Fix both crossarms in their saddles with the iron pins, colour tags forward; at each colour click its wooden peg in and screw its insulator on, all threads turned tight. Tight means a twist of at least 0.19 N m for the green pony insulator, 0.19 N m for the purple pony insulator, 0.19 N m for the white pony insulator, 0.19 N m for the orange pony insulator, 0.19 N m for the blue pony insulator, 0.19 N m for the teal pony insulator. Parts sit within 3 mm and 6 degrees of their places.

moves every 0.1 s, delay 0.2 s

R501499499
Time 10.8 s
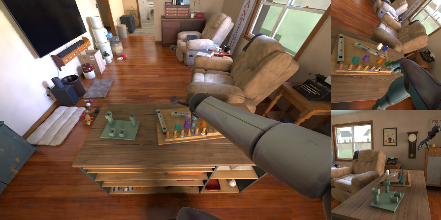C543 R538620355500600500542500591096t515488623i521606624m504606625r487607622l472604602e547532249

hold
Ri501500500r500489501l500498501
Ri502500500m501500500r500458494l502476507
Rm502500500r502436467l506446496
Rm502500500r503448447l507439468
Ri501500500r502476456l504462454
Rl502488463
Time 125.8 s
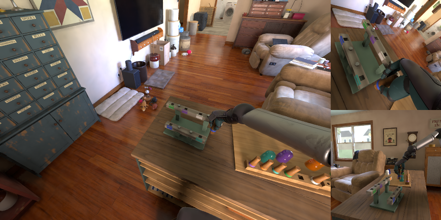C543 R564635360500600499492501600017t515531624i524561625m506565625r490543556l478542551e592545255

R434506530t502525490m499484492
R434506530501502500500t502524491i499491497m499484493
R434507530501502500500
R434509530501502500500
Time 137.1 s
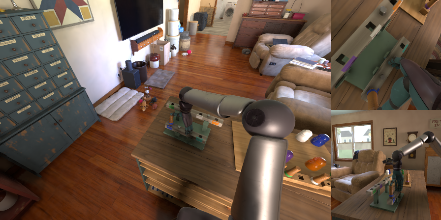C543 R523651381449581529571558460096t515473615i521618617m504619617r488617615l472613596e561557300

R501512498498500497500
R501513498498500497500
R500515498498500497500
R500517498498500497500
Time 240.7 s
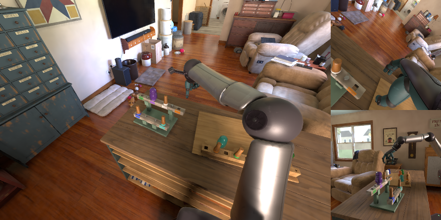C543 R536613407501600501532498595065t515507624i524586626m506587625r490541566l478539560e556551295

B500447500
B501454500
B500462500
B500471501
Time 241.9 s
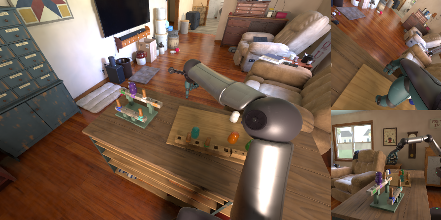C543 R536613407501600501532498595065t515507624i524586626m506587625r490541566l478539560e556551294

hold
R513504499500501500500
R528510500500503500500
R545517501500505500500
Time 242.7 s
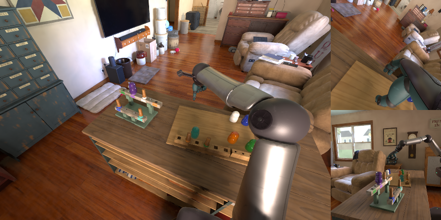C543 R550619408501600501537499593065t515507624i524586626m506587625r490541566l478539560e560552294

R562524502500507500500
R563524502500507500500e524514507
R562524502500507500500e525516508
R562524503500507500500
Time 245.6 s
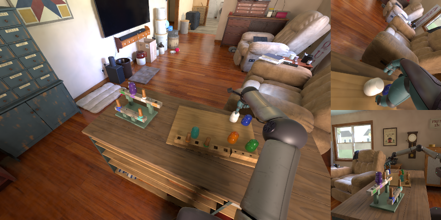C543 R628654411500600500564500577065t515507624i524586626m506587625r490541566l478539560e589580305

R500527499t500503500l501500500
R500523498t500509500i500496500m500495500r500500499l501500499
R500518498t500498500i500499500m500499500r500500501l501500500
R500511499
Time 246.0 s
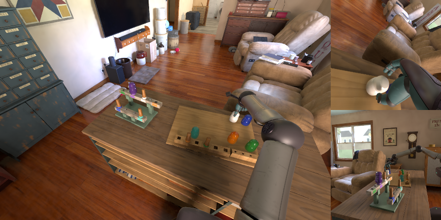C543 R628662411500600500564500577058t515512624i523585626m506584625r490541566l479539559e590583306

Rr500500501l500500501
Rm500501500
Rt500506500i500495500m500494500
Rt500513500i500489500m500488500
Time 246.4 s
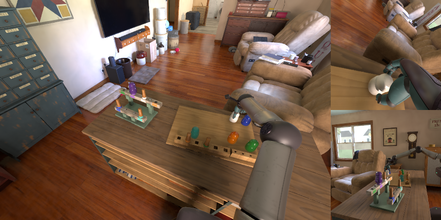C543 R628666411500600500564500577059t515510624i524584626m506583625r490540566l479539560e590585307

Ri500489500m500488500
Rt500504500i500498500m500498500
Rt501519496i499493498m500492497r500500498l500500498
Rt503535489i498486496m499485494r500500497
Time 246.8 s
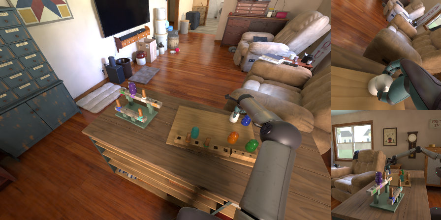C543 R628666412500600500564500577044t515517625i524576626m506576626r490540566l479539560e590585307

Rt504543484i498480495m499480492l501500497
Rt504540485r500500497l501501497
Rt504542483i498477494m500477492r500500497
Rr500500497l500500498
Rt504540485i498478495m500478493r500500497l500500498
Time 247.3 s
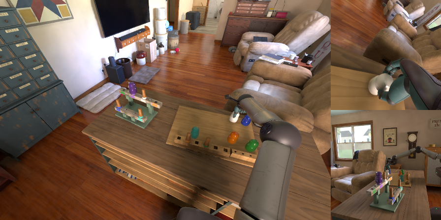C543 R628666411500600500564500577040t515520624i523576625m506575625r490540563l479539557e590585307

Rt504537487i498480495m499479493l500500498
Rt503534489i498481496m499481494r500501497l500501498
R500493498t503530491i499483497m500483495l500501498
R500483498t502529491i499484497m500484495r500501498l500501498
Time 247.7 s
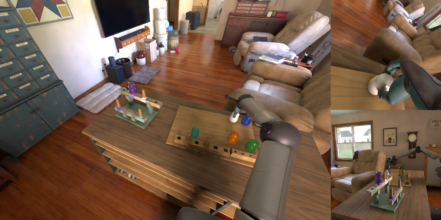C543 R628666411500600500564500577040t515520624i523576625m506575625r490540560l479540554e590585307

R500478499t502527492i499485497m500485495r499501498
R500482499t502526493i498486497m500485496l500501499
R500490499r499501499
Rt502527492i498485497m500485495r500502499
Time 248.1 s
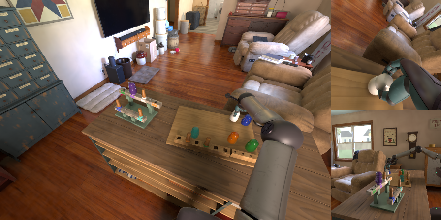C543 R628662411500600500564500577041t515520624i524576625m506576625r490541557l478541552e590583306

Rt502529492m499484495
hold
Rt503532490i499483496m499482494 B500501500
B500505500
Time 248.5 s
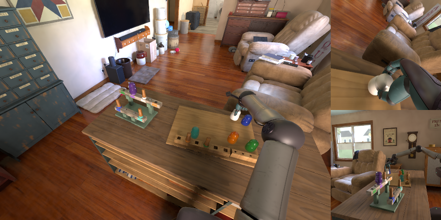C543 R628660411500600500564500577041t515520624i524576625m506575625r490543556l478542551e590582306

B500513500
Rm500483494 B500523500
B500533500
B500542500
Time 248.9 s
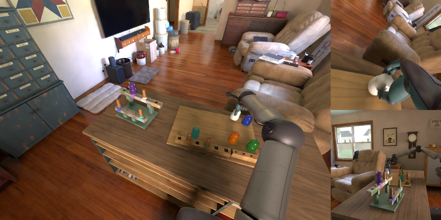C543 R628660412500600500564500577041t515520624i524575625m505575625r490543556l478542551e589582307

B500550500
B500556500
B500561500
B500566500
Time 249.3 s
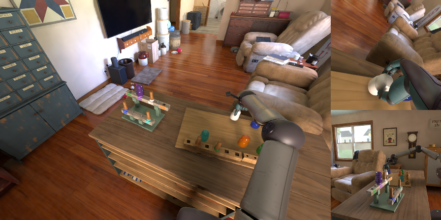C543 R628660411500600500564500577041t515520624i524575625m506575625r490543556l478542551e589582306

B500569499
B500571499
Rt502531491i498484497m500484495 B500571500
B500570500
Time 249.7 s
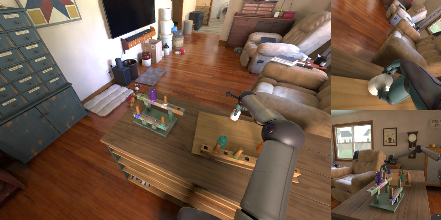C543 R628660411500600500564500577041t515520624i524575625m506575625r490543556l478542551e589582306

B500567500
B500564500
B500559500
Rt503530492i498485497 B500553500
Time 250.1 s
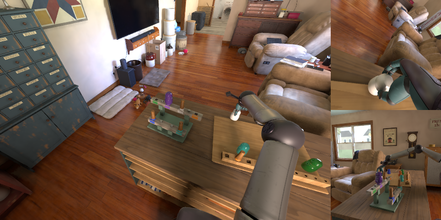C543 R628660411500600500564500577041t515520624i524575625m506575625r490543556l478542551e590582306

B500545500
B500537500
R501498498 B501528500
B501519500
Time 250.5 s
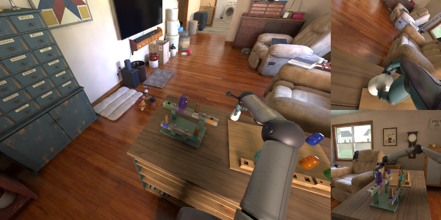C543 R629660411500600500564500577041t515519624i524575625m506575625r490543556l478542551e590582306

B500509500
hold
Rt503529492i498486497m500485495
hold
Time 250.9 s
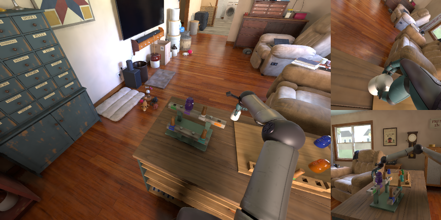C544 R629660411500600500564500577041t515519624i524575625m506575625r490543556l478542551e590582306

hold
hold
Rt503530491i498485497
hold
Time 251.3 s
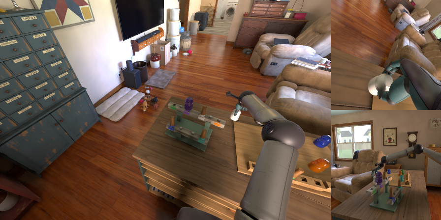C543 R628660411500600500564500577041t515519624i524575625m507575625r490543556l478542551e590582306

hold
R492490496500495500500
R483481494500489500500
R474471491500483500500t503531491m499484495
R469466489500479500500
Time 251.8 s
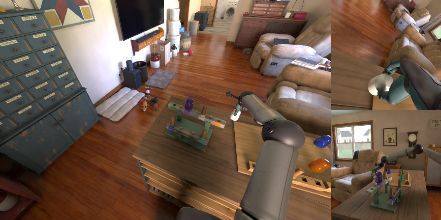C543 R628660411500600500563500577041t515519624i523575625m507575625r490543556l478542551e590582306

R465464488500476500500
R464464488500475500500
R463464488500475500500
R464464488500475500500
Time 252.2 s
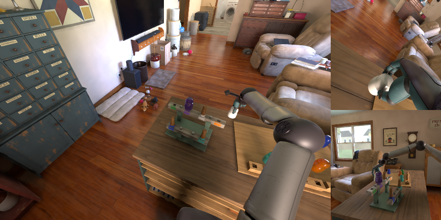C543 R619650408500600500545500589041t515520624i523575625m506575625r490543556l478542551e591573299

R463465489500475501500
R463465489500475501500
R463465488500475501500
R464465488500475501500
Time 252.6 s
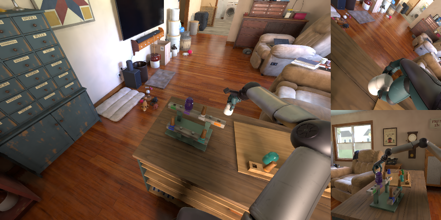C543 R606639405501600500518500598041t515520624i523575625m506575625r490543556l478542551e594567292

R464465488500476501500e510500490
R464466488500476500500
R464466488500476500500
R463466488500475500500
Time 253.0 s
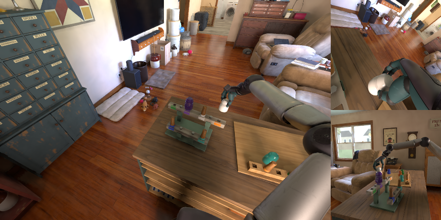C543 R594628402500600500490500599041t515520624i523575625m506575625r490543556l478542551e597565287

R463466488500475501500
R464468488500475501500
R464470488500475501500
R464473488500475500500
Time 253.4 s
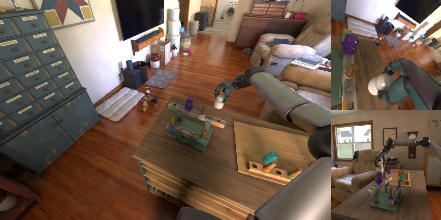C543 R582618399500600500463500593041t515520624i523575625m506575625r490543556l478542551e598565286

R463478488500475500500t502531491
R464484489500476500500
R470497490500480501500
R477508492500485501500
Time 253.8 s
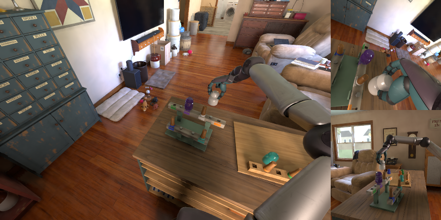C543 R570609395500600500438500579041t515520624i523575625m506575625r490543556l478542551e597566288

R487512494500491500500
hold
hold
R500499499
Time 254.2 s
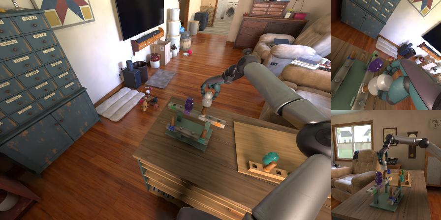C543 R562610393500600500424500565041t515520624i523575625m506575625r490543556l478542551e597568290

R500499499500500501500
hold
hold
R501503497501500501500
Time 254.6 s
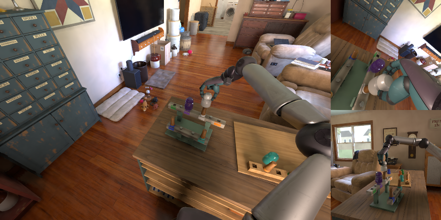C543 R561611393500600500423500564041t515520624i523575625m506575625r490543556l478542551e597568291

R501509496
R501514496501500501500
R500515497
R500515498e507508500
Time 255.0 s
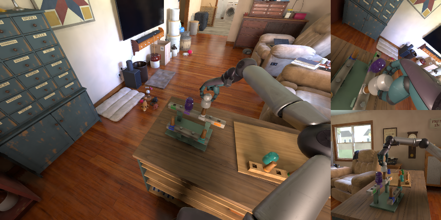C543 R561613392499600501423499564041t515520624i523575625m506575625r490543556l478542551e598569290

R501515498t501531491m501484495
R501514498
R500513499
R500511499
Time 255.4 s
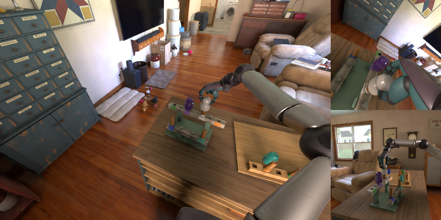C543 R561618392499600501423498564041t514520624i523575625m506575625r490543556l478542551e600570289

R500509499
R500506498
Rt503530491
hold
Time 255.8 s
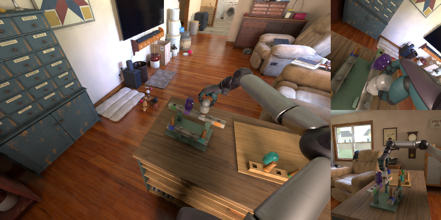C543 R561622392499600501423498564041t513520624i524575625m507575625r490543556l478542551e601572290

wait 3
R501499498t504529492
hold
hold
R501499499500515500500
R501499499500531500500t504528492i498486497m499484495
R500500498500549500500
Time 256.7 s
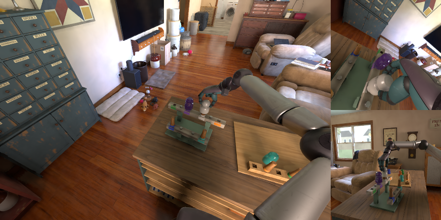C543 R561623392499600501423498564041t514520624i524575625m507575625r490543556l478542551e601572289

R500501498500560500500t504528492m499485495
R500501498500564501500
R501501498500564501500e421451490
R501500498500563501500
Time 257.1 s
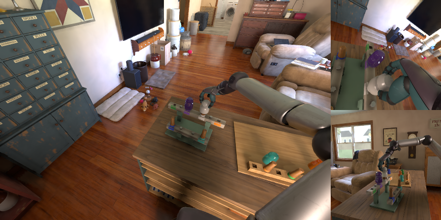C543 R561623392499600501458499591041t514520624i523575625m507575625r490543556l478542551e593558282

R501500498500563500500t505530491m499484495
R501500498500565500500
R502500498500568500500i498484497m500483495
R502500499499571500500t503531491e455518538
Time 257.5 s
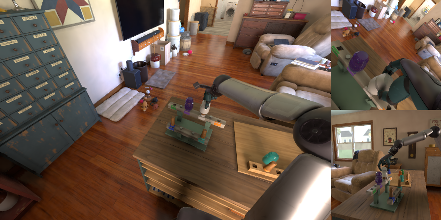C543 R561623392498600501528500596041t515520624i523576625m506575625r490543556l478542551e569544281

R501500499499573500500
R501500498498572499500t501521495i499489498m499489497
R500501498498564499500t500505499i500498499m500498499
R499501497498547499500t500499500i500502500m500502500
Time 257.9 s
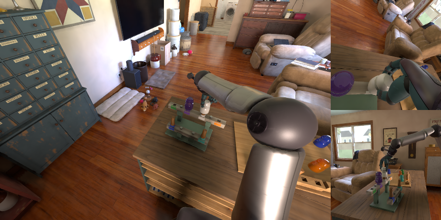C543 R562623393497600502588501548041t517519624i523575625m507575625r490543556l478542551e553548291

R499500497499515500500t500497500i500504500m500504500
R500500497500482500500i500504500m500504500e508488487
R500499498500454500500
R501499498501438499500t500498500i500499500m500500501r500499502l500499501
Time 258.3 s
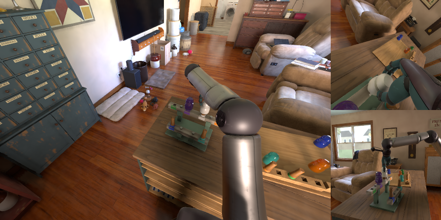C543 R562624392499600501600501493046t516516624i523577625m507577625r490543556l478542551e546559303

R499498498501430499500i500499500m500499500r500498503l501498502
R499499498501428499500
R499499498501430499500t499500500r500498503l501498503e546483465
R499499498502432499500r500498503l500500502
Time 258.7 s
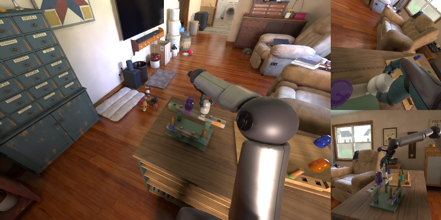C543 R562624392498600501587501550049t516514624i523578625m506579625r490542557l478541552e553548291

R500498499502435500500l500500502
R500498499502437500500r500500502
R501497500502437500500l500500502e582538501
R501496500502436501500r500501501
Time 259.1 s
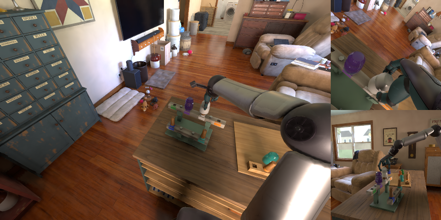C543 R561624392499600499527501596050t516514624i524579625m506578625r490540561l478539555e568544281

R502495499503437501500t499505500i500495500m500500501r500500504l501500504
R503495499502441502500
R503497499502458502500t500505500i500495500
R502499499501489502500i500498500m500497499
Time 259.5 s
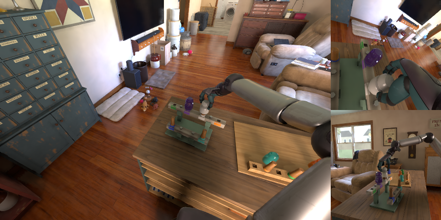C543 R561624392500600500457500590048t515515624i524578625m506579625r490540563l478539557e593558283

R501500499500521501500t501520496i499491499m500489497r500500498l500500498
R500500498499547500500t502536488i498482496m499482494r500500497
R500501498499560500500t504543483i498478494m499479493l500500497e443441478
R500501499500564501500t504541484r500500497l501500497
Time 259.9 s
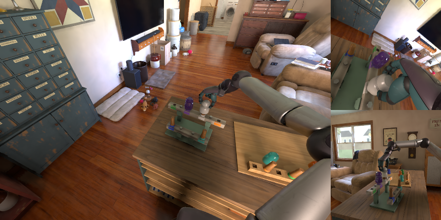C543 R561623392499600501436498577042t515519624i524576625m506577625r490540565l479539559e599566285

R501500499500563501500t505541484i497476494m500477493r500500497
R502500499500563501500t505538485i497478494m500478493l501501498
R502499499500563500500t504535487i497480495m499480494r500500497l500500498
R502499498500566500500t504531490i498483496m499483495l500500498e440498519
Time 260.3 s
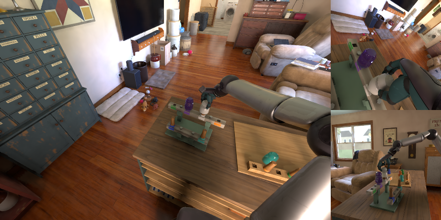C543 R561624392499600500499500600039t514521624i524575625m506577625r490540561l479539556e578548280

R502499498500569500500t503528492i498484497m499484496r500501497l500500498
R502500498499572500500t502526493i498485497m500485497l500501498
R502500498499574500500t501525493m500486497
R500500498499569500500t500513498i499493499m500493499
